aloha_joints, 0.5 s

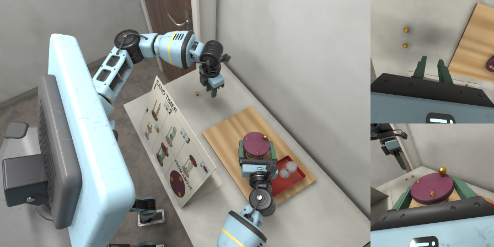R joints 83 -1 -57 58 -68 38 113, 613 188 133, 16 98 -14, 99 -17 -1, 95. L joints 125 70 -98 95 -87 91 -131, 490 455 129, 0 0 -100, 41 -91 0, 29. Torso joints 420. Base. Camera 402 -124 886, -4 50 -86, 99 -9 -10
[2.178, 1.228, -1.714, 1.659, -1.511, 1.581, -2.290, 0.26, 1.446, -0.016, -0.987, 1.004, -1.179, 0.655, 1.964, 0.86, 0.420, 0.000, 0.000, 0.000]

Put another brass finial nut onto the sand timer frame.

[2.071, 1.432, -1.734, 1.662, -1.573, 1.472, -2.585, 0.29, 1.445, -0.017, -0.986, 1.003, -1.180, 0.655, 1.959, 0.76, 0.420, 0.000, 0.000, 0.000]
